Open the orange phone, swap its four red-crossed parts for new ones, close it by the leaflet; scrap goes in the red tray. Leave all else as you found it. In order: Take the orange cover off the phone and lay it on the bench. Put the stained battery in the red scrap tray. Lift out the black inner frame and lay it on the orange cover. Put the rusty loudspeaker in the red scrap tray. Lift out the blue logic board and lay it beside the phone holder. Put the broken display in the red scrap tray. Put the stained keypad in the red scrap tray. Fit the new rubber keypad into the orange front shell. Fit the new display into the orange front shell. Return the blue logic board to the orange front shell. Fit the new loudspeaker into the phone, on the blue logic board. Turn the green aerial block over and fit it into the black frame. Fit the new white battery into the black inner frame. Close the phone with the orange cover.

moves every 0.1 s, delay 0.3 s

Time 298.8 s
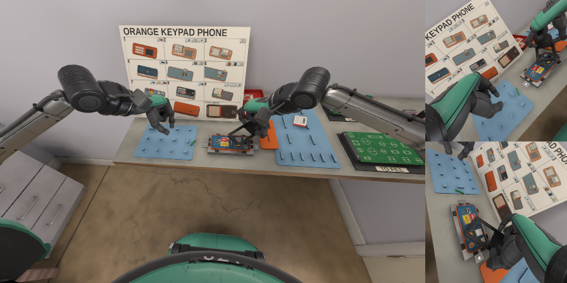C553 R529594330502600497448504585028t517518607i516577608m506545563r490543557l478542551e611554264 L467586325518598493463500407004t515467624i516440625m506456574r490460566l479461560e383561257 E505546

R486501493501519500500
R487501494501519500500
R487501494501519500500
R488502494501517500500
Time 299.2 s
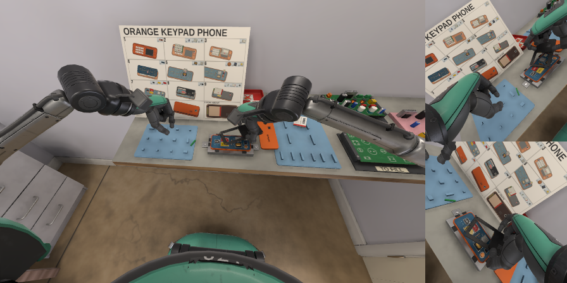C553 R523594327501600498474502597028t517518607i516577608m506545563r490543557l478542551e606558268 L467586325518598493463500407004t515467624i516440625m506456574r490460566l479461560e383561257 E505546

R490504495501515499500
R493507496501511499500
R495508497501507500500
R497505498500503500500
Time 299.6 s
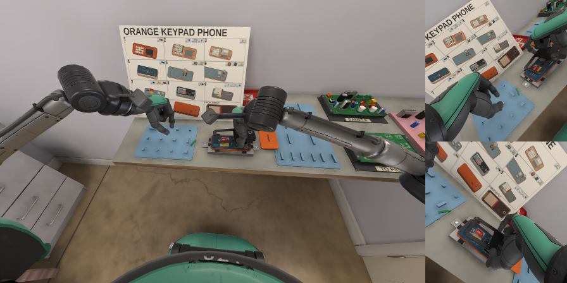C553 R518595325500600499500501600028t517518607i516577608m506545563r490543557l478542551e598562273 L467586325518598493463500407004t515467624i516440625m506456574r490460566l479461560e383561257 E505546

R499503499500501499500
hold
R500500500500500500500
hold
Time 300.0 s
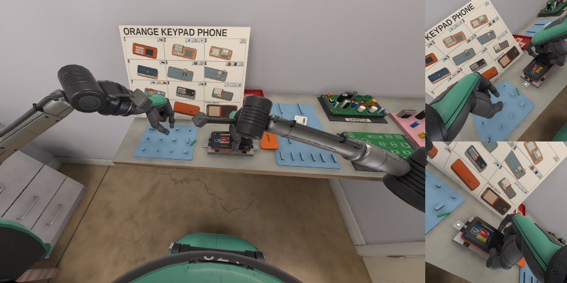C553 R517598324501600500507500600028t517518607i516577608m506545563r490543557l478542551e596564274 L467586325518598493463500407004t515467624i516440625m506456574r490460566l479461560e383561257 E505546

hold
hold
R501503500500500502500
R501507499501500504500
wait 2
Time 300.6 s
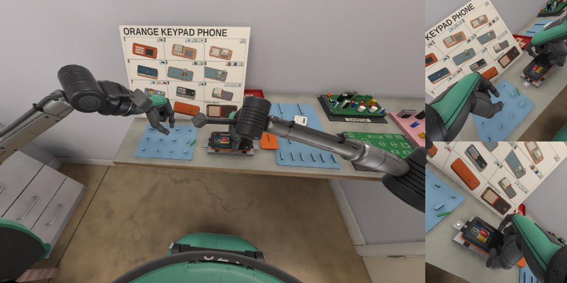C553 R517599324500600500507500600028t517518607i516577608m506545563r490543557l478542551e596564274 L467586325518598493463500407004t515467624i516440625m506456574r490460566l479461560e383561257 E505546

hold
R500500500
R500502500
R500505500
R499505500
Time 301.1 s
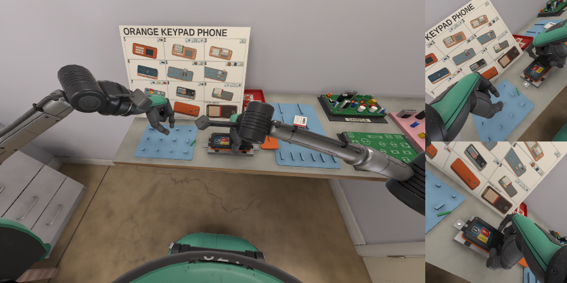C553 R517600324497600501507499600028t517518607i516577608m506545563r490543557l478542551e597565272 L467586325518598493463500407004t515467624i516440625m506456574r490460566l479461560e383561257 E505546

R499505500
R500505500e501498500
R500499500
Re499502500
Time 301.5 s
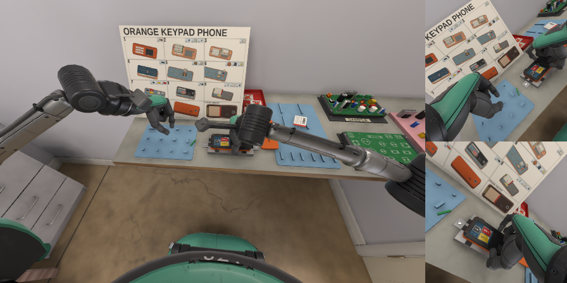C553 R517602324497600501507499600028t516518607i516577608m506545563r490543557l478542551e597566272 L467586325518598493463500407004t515467624i516440625m506456574r490460566l479461560e383561257 E505546

hold
R500500500
hold
hold
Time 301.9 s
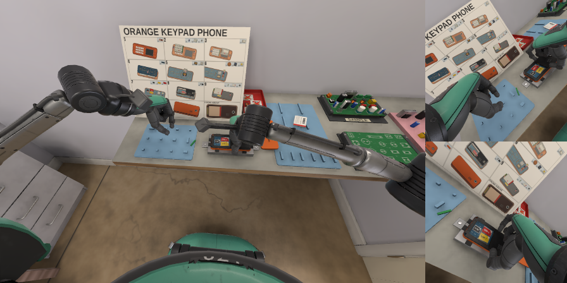C554 R517602324497600501507500600028t516518607i517577608m506545563r490543557l478542551e597566272 L467586325518598492463500407004t515467624i516440625m506456574r490460566l479461560e383561257 E505546

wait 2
R500501500
R500503501500501500500
R500504501
R500500500500500500500
hold
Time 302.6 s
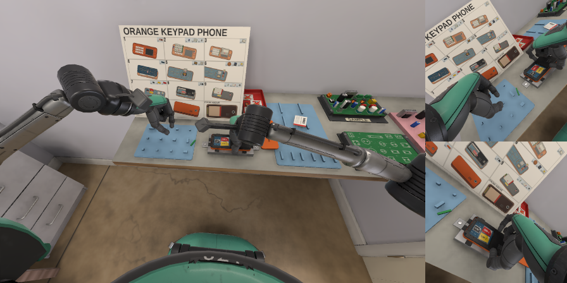C553 R517602324497600501507499600028t516518607i517577608m506545563r490543557l478542551e597566272 L467586325518598493463500407004t515467624i516440625m506456574r490460566l479461560e383561257 E505546

hold
hold
hold
hold
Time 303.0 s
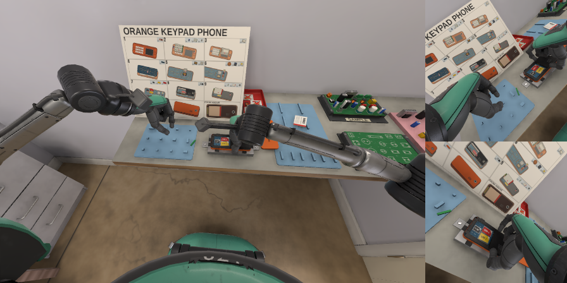C553 R517602324497600501507499600028t516518607i517577608m506545563r490543557l478542551e597566272 L467586325518598493463500407004t515467624i516440625m506456574r490460566l479461560e383561257 E505546

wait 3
R500503500
R500506500
R500508500
R500510500
R500511500
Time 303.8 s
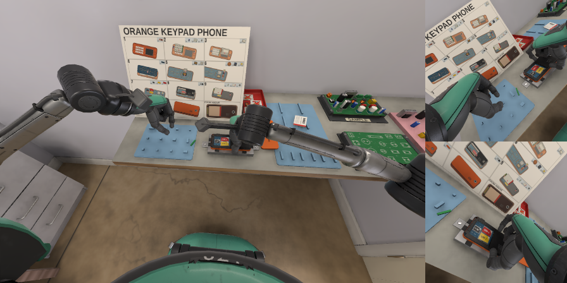C553 R517602324497600501507499600028t516518607i517577608m506545563r490543557l478542551e597566272 L467586325518598493463500407004t515467624i516440625m506456574r490460566l479461560e383561257 E505546

R500511500
R500511500
R500511501
hold
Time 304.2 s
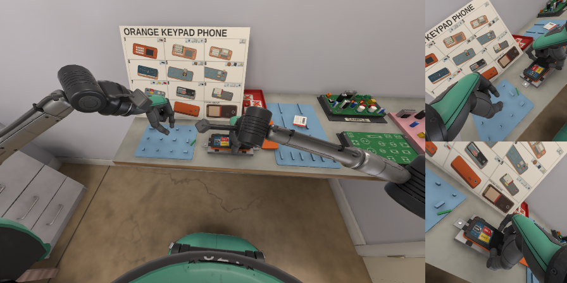C553 R517603325497600502507498600028t516518606i516577607m506545563r490543557l478542551e597567272 L467586325518598493463500407004t515467624i516440625m506456574r490460566l479461560e383561257 E505546

hold
R501507500
R501503499t501509498i501490498r500500499
Rt500503499i500496499
Rt500499500i500501500r500500501
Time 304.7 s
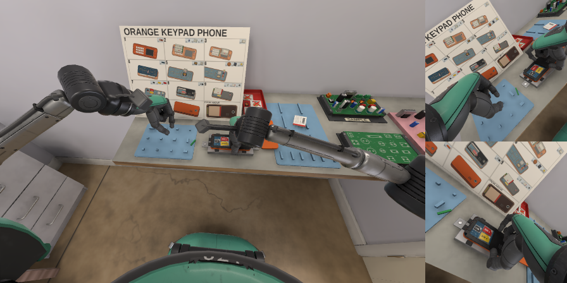C553 R517602325497600501507499600028t516518607i516577607m506545563r490543557l478542551e597566272 L467586325518598493463500407004t515467624i516440625m506456574r490460566l479461560e383561257 E505546

R501503500t500498500r500500501
R501502500t499497501i499502503
hold
hold
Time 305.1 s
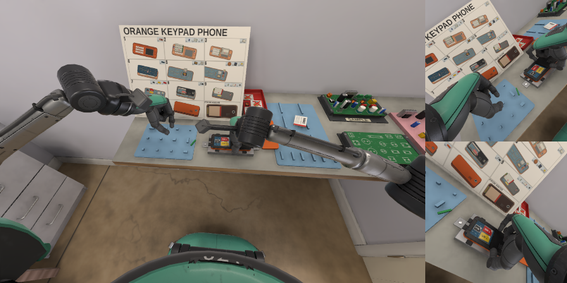C553 R517603324497600501507499600029t516517606i516578607m506545563r490543557l478542551e597566272 L467586325518598493463500407004t515467624i516440625m506456574r490460566l479461560e383561257 E505546

Rt500498501
Ri499503502
R500498499500500500500
R499493499502500499500
R496488499507500499500i500502501
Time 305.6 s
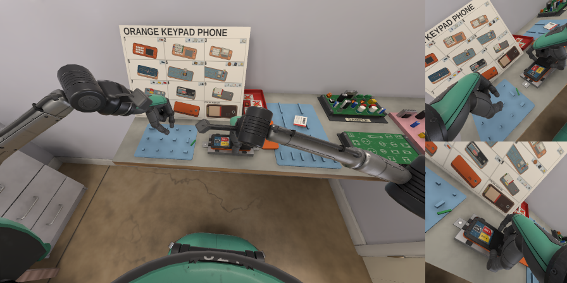C553 R517602324497600501507499600032t515515608i516578609m506545563r490543557l478542551e597566272 L467586325518598493463500407004t515467624i516440625m506456574r490460566l479461560e383561257 E505546

R494484497511500498500i500499498m500499505r500499502l501498502
R491484495513500497500m500499506r500498506l500499503
R489487495514500497500i500499499m500500506r500499504l501498505
R491491496512500498500m500500506r499500504
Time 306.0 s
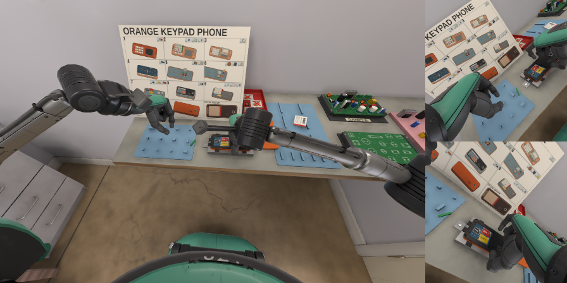C554 R515598324499599511507489599033t515514608i515581610m506545564r490543557l478541552e596566272 L467586325518598492463500407004t515467624i516440625m506456574r490460566l479461560e383561257 E505546

R494494496508500499500m500500505r500500502l500500502
R497497498504500499500m500499504r500500502l500500502
Rr500500502
R500500500500500500500m500500501
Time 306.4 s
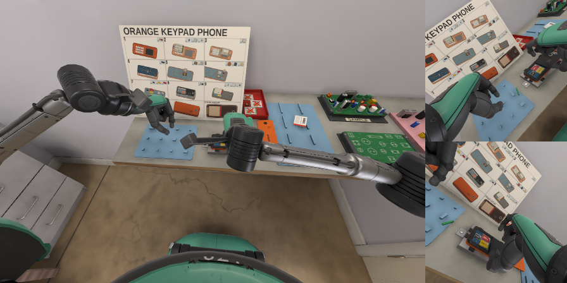C553 R512593322502596528506472596033t515514608i515580609m506544573r490542563l478540556e594567274 L467586325518598493463500407004t515467624i516440625m506456574r490460566l479461560e383561257 E505546

Rr500499501l500500502
Rr500499501
hold
Rt504502501i500503501m500500501
Rt527516504i500518505m499499515r500499507l501500501
Rt547536497i504542502m497529545r499506532l500500516
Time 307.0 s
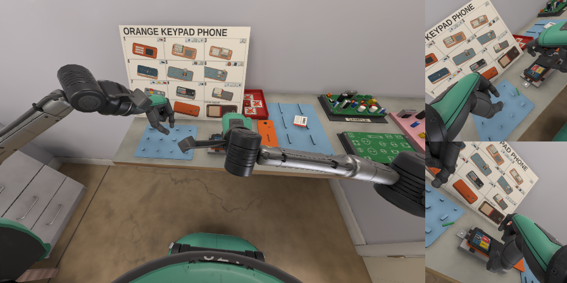C553 R512593322502596528506471596032t515514608i515580609m506544574r490541565l478539559e593567274 L467586325518598493463500407004t515467624i516440625m506456574r490460566l479461560e383561257 E505546

Rt549555482i506550493m497581544r494546553l492522541
Rt526564468i508541484m499602514r494598529l481564537
Rt495558466i508520488m501577486r494591503l481581508
Rt486535478i506508493l487560485
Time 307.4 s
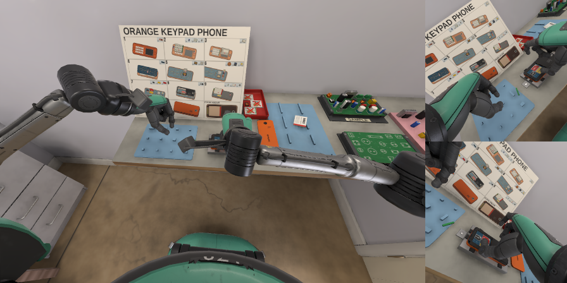C553 R512593322502596528506472596040t569556602i520628609m503595627r489563613l477548591e593567274 L467586325518598493463500407004t515467624i516440625m506456574r490460566l479461560e383561257 E505546

Rt493513491i502499502m500507494l497519489
Rt497495504i494478518m499478513r500494504l499504496
Rt493479513i491445528m499430515r502455517l502480512
Rt480465513i492421521m501403481r505413496l511441509
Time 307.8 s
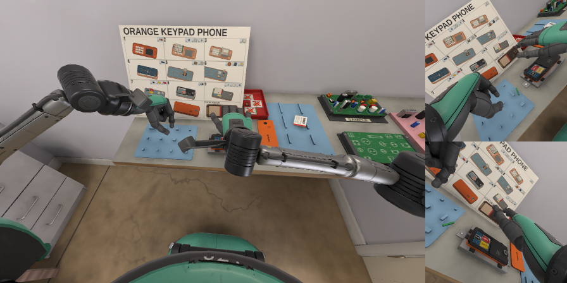C553 R512593322502596528506472596027t562601574i526639602m504647608r483638604l459618590e593567274 L467586325518598493463500407004t515467624i516440625m506456574r490460566l479461560e383561257 E505546

Rt468456503i498430506m503424454r506415460l518424481
Rt471463495i501459497m502466455r505450451l515444462
Rt481477494i501485497l510479465
Rm500499493
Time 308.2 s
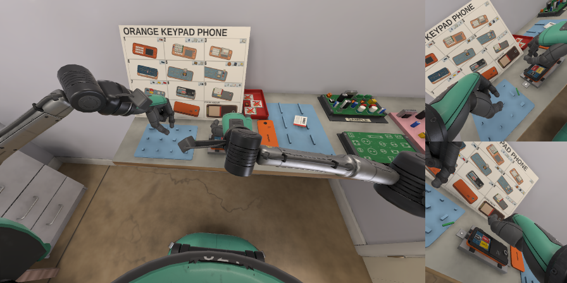C553 R512593322502596528506472596000t542569588i516564628m505550597r488552602l468559598e593567274 L467586325518598493463500407004t515467624i516440625m506456574r490460566l479461560e383561257 E505546

Ri500496499r500500494l501499494
R500502500t498498498i500498499l500500496
R499505499501500500500
R499508499l500501498e501500500
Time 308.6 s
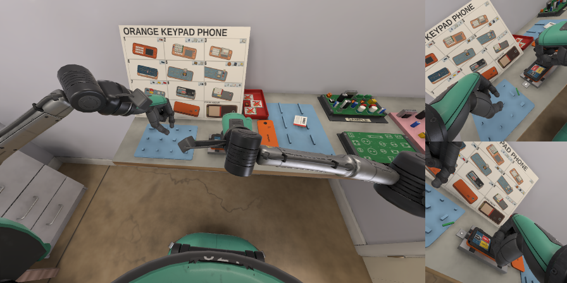C553 R512593322502596528506471596000t523545582i517549625m506543575r490540569l478538562e593567274 L467586325518598493463500407004t515467624i516440625m506456574r490460566l479461560e383561257 E505546

R499508499t499500499i500499500
R500505500i500498500
Rt499500500i500499500
Ri500501500
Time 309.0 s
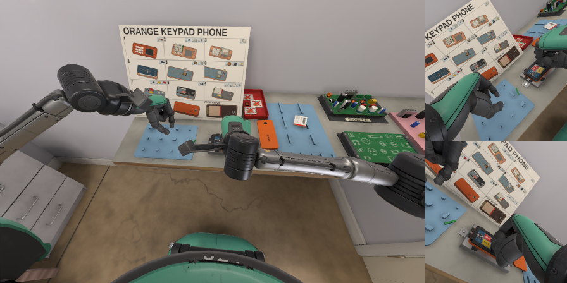C554 R511596322502596529506471595000t522544580i517548624m506543574r490540567l478539560e593567274 L467586325518598493463500407004t515467624i516440625m506456574r490460566l479461560e383561257 E505546

hold
hold
R500501499i500502501
R499503499501500500500i500502501
